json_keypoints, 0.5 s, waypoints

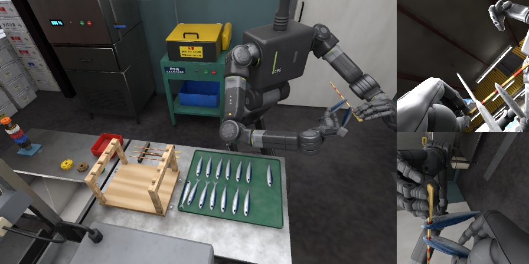R 374 1 269, -70 66 27, 36 65 -67, 11, tips 15 28 125, 15 63 126, 6 45 63, -10 43 56, -22 42 51. L 456 18 317, -39 -90 -18, 15 13 -98, 0, tips 15 -41 124, 21 -55 125, 4 -54 124, -12 -52 122, -27 -51 110. Base. Camera 834 -751 876, -69 26 -68, 41 91 -7
{"right": {"points": [458.4, -78.0, 237.1, 368.5, -8.9, 279.5, 379.4, 11.0, 259.0], "thumb": [15.3, 28.4, 124.5], "index": [15.3, 63.2, 126.0], "middle": [6.4, 44.7, 62.7], "ring": [-10.0, 42.8, 56.1], "little": [-21.7, 41.6, 51.1]}, "left": {"points": [503.2, 126.1, 338.3, 458.0, 18.9, 307.1, 455.0, 16.3, 326.7], "thumb": [14.7, -41.5, 124.2], "index": [21.0, -54.7, 125.3], "middle": [4.0, -53.9, 124.5], "ring": [-12.3, -52.2, 121.5], "little": [-27.1, -51.0, 109.6]}, "base": [0.0, 0.0, 0.000]}

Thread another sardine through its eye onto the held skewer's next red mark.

{"right": {"points": [459.1, -82.8, 178.5, 368.8, -14.9, 223.2, 382.2, 9.2, 197.9], "thumb": [15.2, 24.4, 124.4], "index": [15.3, 69.4, 125.1], "middle": [6.4, 43.7, 70.0], "ring": [-10.0, 40.8, 60.1], "little": [-21.7, 40.6, 55.1]}, "left": {"points": [503.3, 126.0, 338.5, 458.0, 18.8, 307.3, 455.0, 16.3, 326.9], "thumb": [15.4, -65.5, 113.2], "index": [19.8, -38.4, 118.0], "middle": [4.7, -47.5, 121.0], "ring": [-11.5, -49.0, 120.3], "little": [-27.0, -50.9, 109.6]}, "base": [0.0, 0.2, 0.000]}
